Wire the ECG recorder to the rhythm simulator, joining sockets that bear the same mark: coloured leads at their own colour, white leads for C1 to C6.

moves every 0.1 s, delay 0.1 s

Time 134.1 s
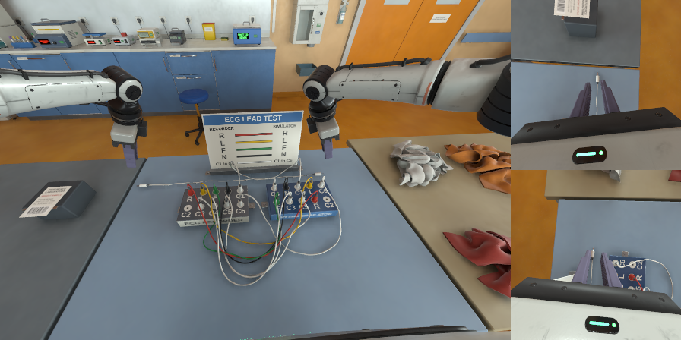C544 R566597369543589514506512401024e583519304 L396596355456590500477489597025e404518286 E496546

R504527515496491485500 L483527508492507513500
R504535509496492486500 L489535505493507512500e521533515
R503537504496493488500 L494537502494506511500
R502532502497495491500 L497532501496504509500
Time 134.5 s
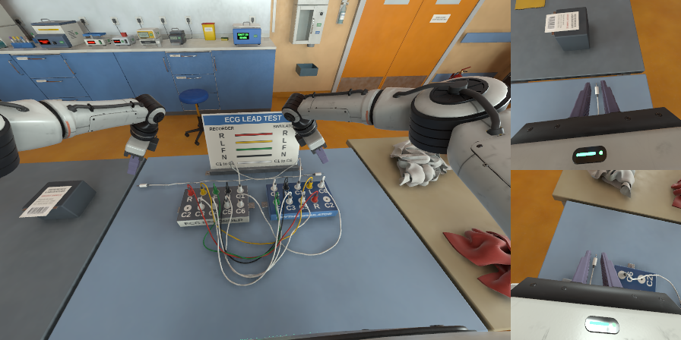C544 R568611374559579513520502402024e569530307 L391611357440580494488498599025e414531292 E496546

R501523501499497494500 L499522501498503505500
R500513500 L500513500499502502500e502515500
R500506500e503508499 L500506500
Re504504499
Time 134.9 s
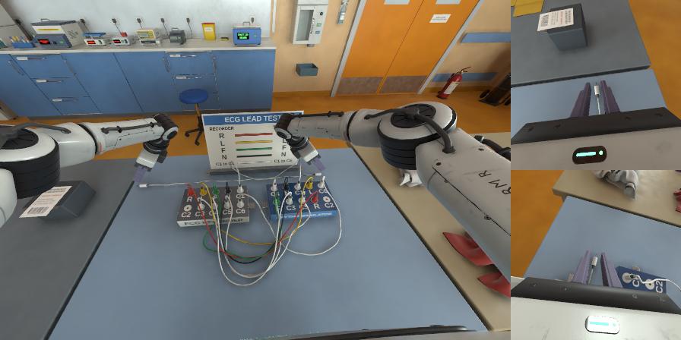C544 R568618374563576514522500403024e565537308 L390618357436577494491500600025e417538294 E496546

L500500500
hold
hold
R500509500500499500500 L500510500
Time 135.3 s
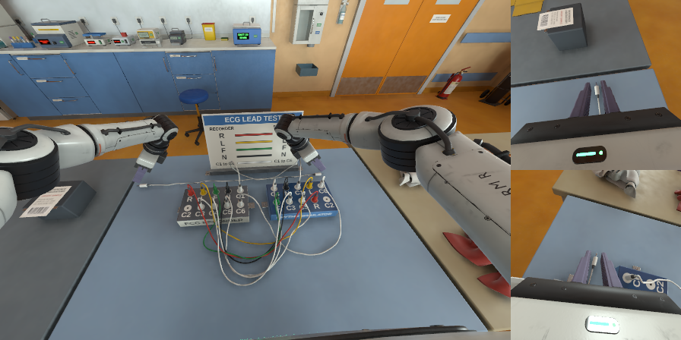C544 R568618374563576514522500403024e566537308 L390618357436577494491500600025e416538293 E496546

R500519500 L500520499
R499522500 L500523499
R499519500 L500520500
R500515499 L500515500
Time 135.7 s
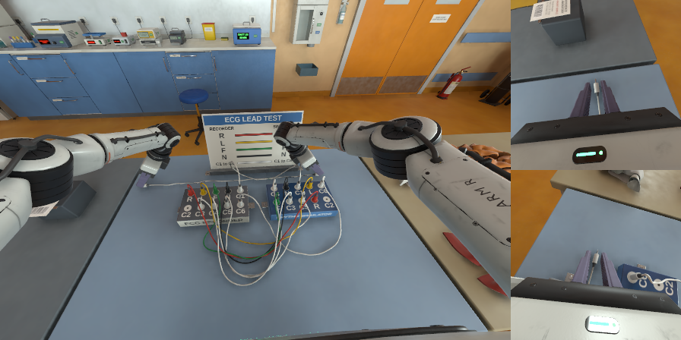C544 R568626374563576515523500403024e563543307 L390626357436577494491500600025e419544294 E496546

R500511500 L500510500
L500506500
hold
R500501500500499501500
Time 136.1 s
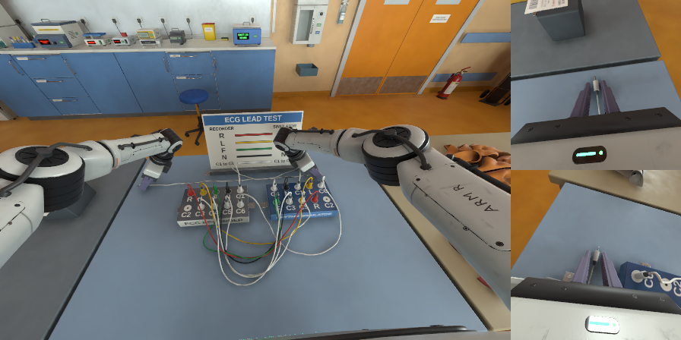C544 R568629374563576515523500403024e562545307 L390629357436577494491500600025e420546294 E496546

R500501500500499501476 L500501500500500500475
R500501500500500500500
hold
hold
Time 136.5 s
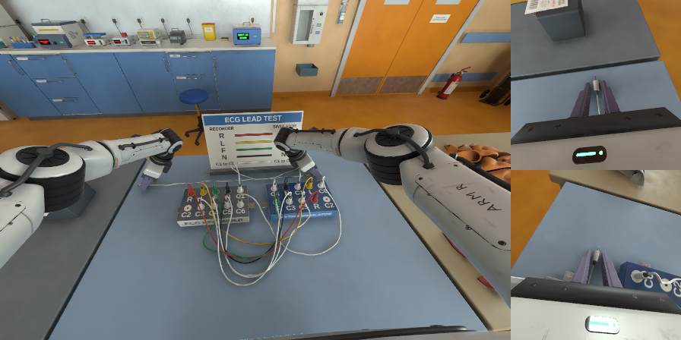C544 R568629374563577515524500403024e563545307 L390629357436576494491500600015e420546294 E496546

hold
hold
hold
hold
R498488500503501506500 L502489501503500495500
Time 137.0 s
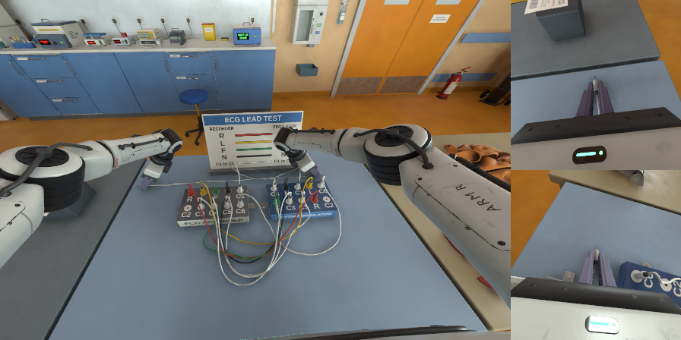C544 R568629374562577515524500403011e563545307 L390629357436577494491500600011e420546294 E496546

R494476499506501512500 L505476501507499490500
R493467497507502515500 L508466500509498487500
R492466496507503516500e540466492 L509466500509498486500e465467485
R493468498507503517500 L511469501508498486500
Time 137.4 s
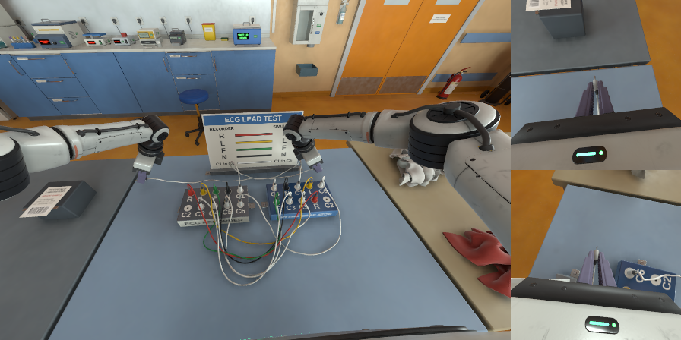C544 R565616373546586523520515403011e580531306 L393616358450586504489489599011e404532288 E496546

R494472497506504516500 L513473500508497487500
R496476497506505516500 L515476500508496487500
R496479498506505516500 L517479500508496486500
R497480498506506516500 L519481500508496486500
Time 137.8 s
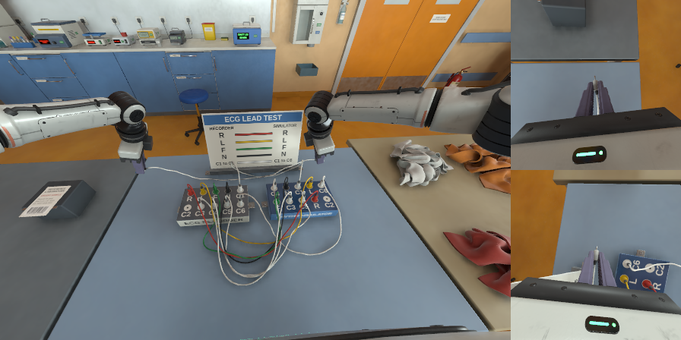C544 R563605372526592529508528404011e596524300 L400605358468594513480480596011e394525281 E496546

R498482497506507516500 L520482499508496487500
R499483497506507515500 L520483499507496487500
R499485497506507515500 L521484499507495486500
R499486498505507516500 L522486500507495486500
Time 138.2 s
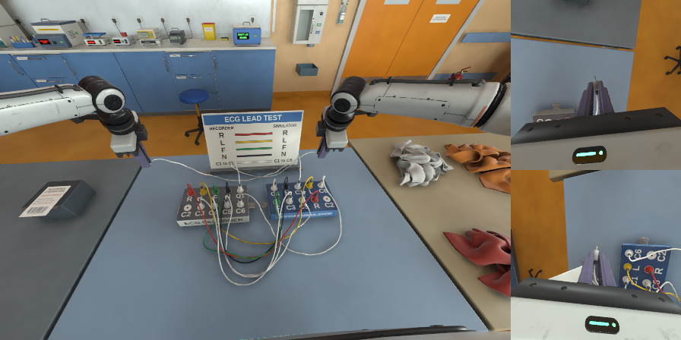C544 R562597370507593536490537408011e608523292 L409597357486596523469473591011e387524274 E496546

R500486498505507516500e523500481 L523487499507495486500e488497487
R500487497505507515500 L522487498507494487500
R500488495505508515500 L522488497507494487500
R500489493504508515500 L522489496507495486500
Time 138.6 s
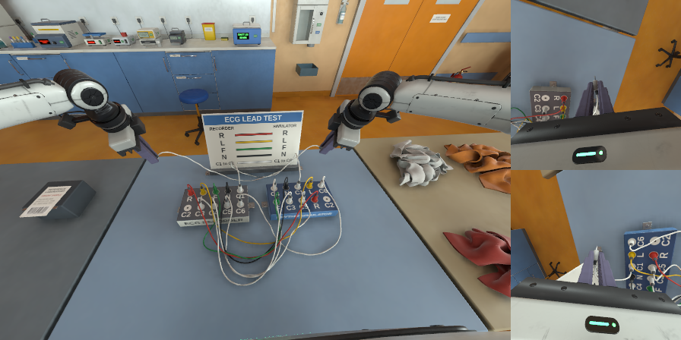C544 R562592369490589544471539413011e618524284 L419592357503594534456471585011e382524268 E496546

R501489492504508515500 L521490494506494486500
R501491490504509515500 L521491491506494486500
R501492488503509515500 L521492490506494486500
R501493485502509515500 L519493488505493486500
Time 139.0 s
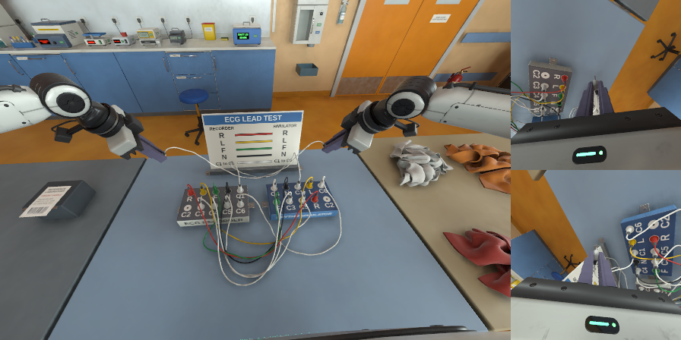C544 R562587365476583551451535420011e627527273 L428588353518588544442474577011e376526260 E496546

R501495483501510515500 L518494486504493486500
R501497481501511514500 L517496482504493486500
R501498478500511514500 L517499479503493486500
R501500475499510514500 L516500477502493486500
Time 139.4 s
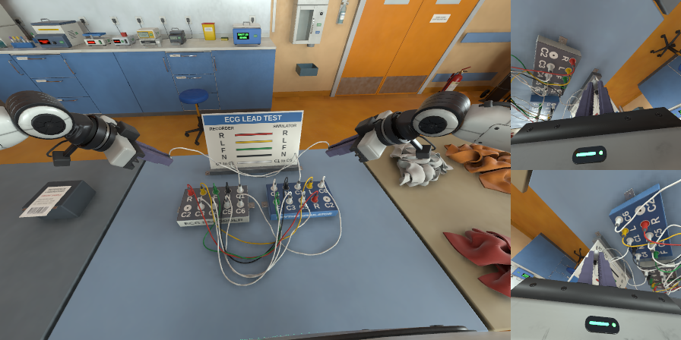C544 R563585356468576557432523431011e634530261 L436586345531580552429483568011e371529250 E496546

R502502473498510514500 L515501475502492486500
R502502472498511514500 L514501474502492487500
R501502473498511513500 L514501474501493487500
R501502477498509511500 L512501478501494488500
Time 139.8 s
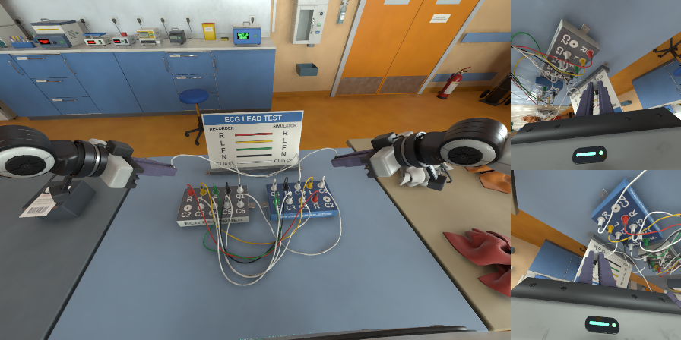C544 R564586344462570561418506443011e639533247 L443586334539571559419496559011e367533238 E496546

R501502481498507509500 L509502483501495491500
R501501489499504505500 L505502491500497495500
R500501497
hold
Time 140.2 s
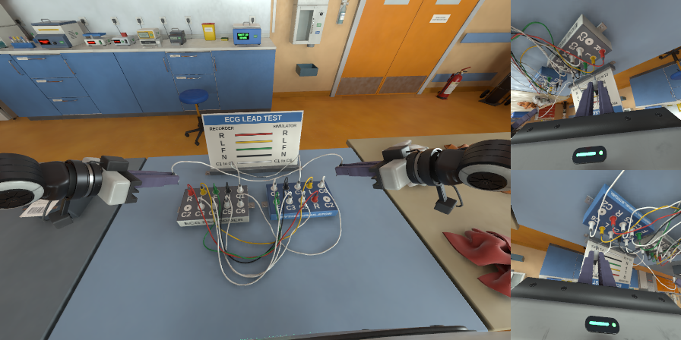C544 R564587339461567563414498449011e640534240 L445587330542567561416503554011e366534233 E496546

L500500500
hold
hold
hold
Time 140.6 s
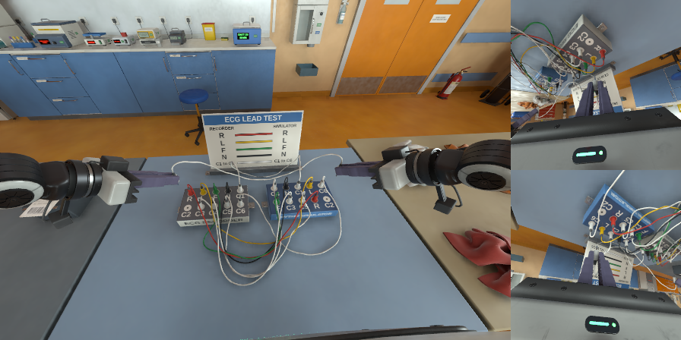C544 R564587339461568563414498449011e640534241 L445587330542567561416503555011e366534233 E496546

hold
hold
hold
hold
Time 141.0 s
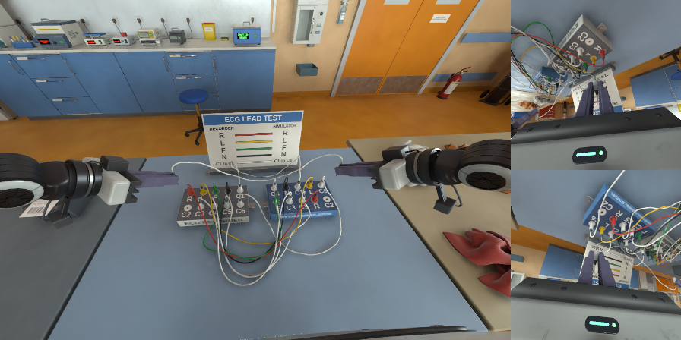C544 R564587339461568563414498449011e640534241 L445587330542567561416503555011e366534233 E496546

R500514497502500500500 L500514497502500500500
R500528494503501500500 L500528495503500500500
R499537493503501501500 L500538493503500500500
R499541492503500501500 L500541493503500500500
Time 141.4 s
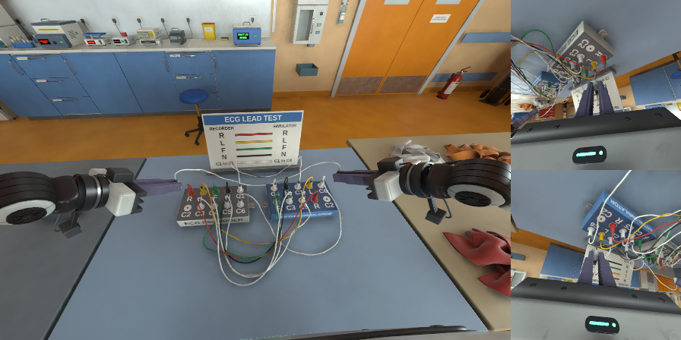C544 R564597337461565565414499449011e640535240 L445597328542565563416501555011e366536232 E496546

R499537494 L500537495e501507504
R499528497501500500500 L500528497501500500500e502504507
R500520499 L500519500e501505505
R501515500 L500515500
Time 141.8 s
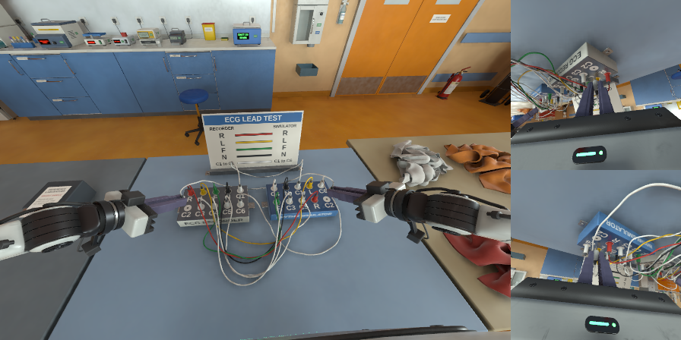C544 R564610335461564566414500449011e639536243 L445610326542563565416500555011e367539234 E496546

R502508501 L500509499
R503505501 L500504500
R502505501 L500504500
R500506500 L500507500
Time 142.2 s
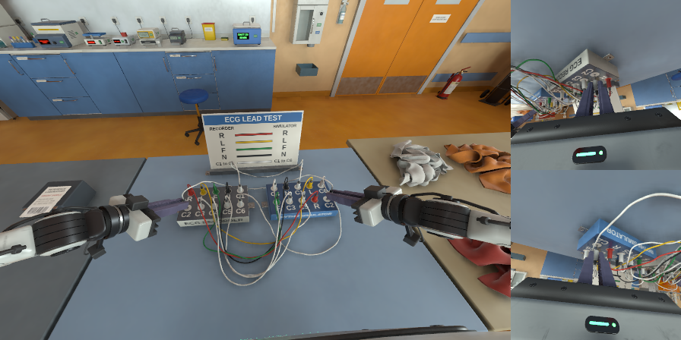C544 R564614336461564566414500449011e639537244 L445613326542564565416500555011e367541235 E496546

R500507500 L499508500
R501508499 L499508499
R501507499 L500507499
hold
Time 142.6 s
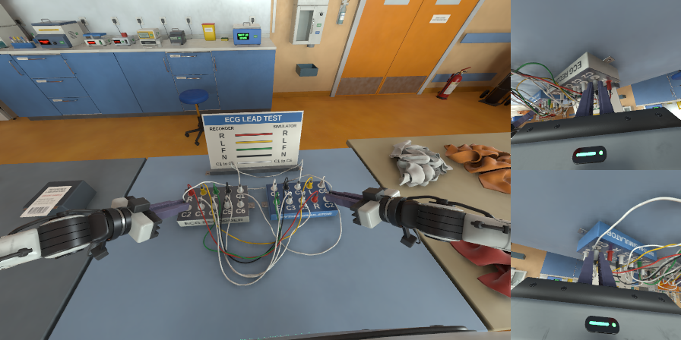C544 R564615336460563567414500449011e639537245 L445616327543563565416500555011e367542236 E496546

hold
R501507499498500499500 L500507499498500501500
R501511499 L499511499
R501515499497500499500 L499515499498500501500
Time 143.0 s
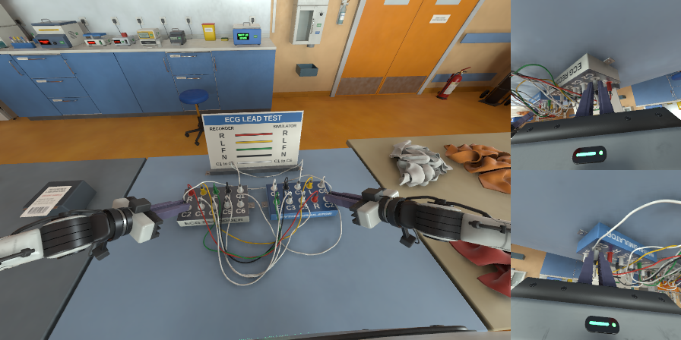C544 R564616336460563567414500449011e639538246 L445616327543563565417499555011e367542236 E496546

R502517498 L499518499497500502500
R502515498497501498500 L499515499
R502513498 L499513499
R501506499497501499500 L500506499497499501500
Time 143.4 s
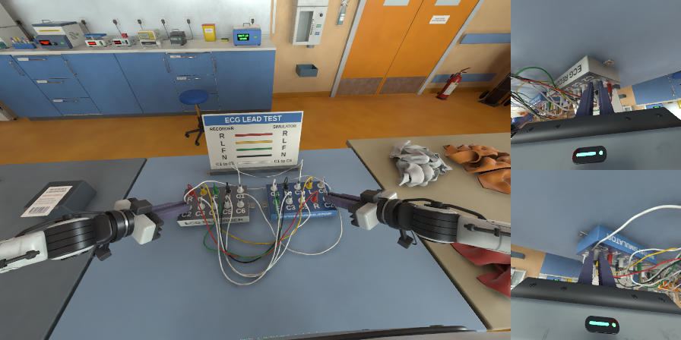C544 R564617337460562567414501449011e639538247 L445617327543562565417499556011e367543237 E496546

R501500500 L500500500498499500500
R501499500498500499500 L500499500
R501498500500500500500
hold
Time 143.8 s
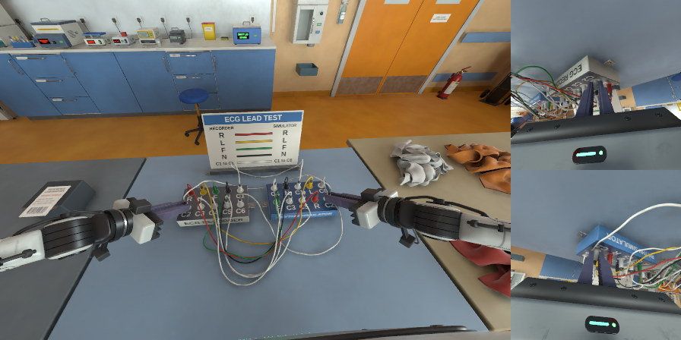C545 R564617336460564566414500449011e639538246 L445617326542563565416500555011e367542236 E496546

hold
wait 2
R501498500500500500513 L500499500500500500513
hold
hold
